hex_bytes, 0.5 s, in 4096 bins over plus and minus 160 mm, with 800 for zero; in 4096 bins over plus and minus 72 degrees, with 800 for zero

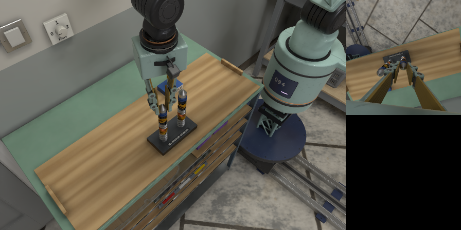R -30 633 514, 0 100 0, -94 0 -33, 27. Camera 858, 0 80 60, 100 0 0

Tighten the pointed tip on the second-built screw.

7FD801802802801CD9FFF
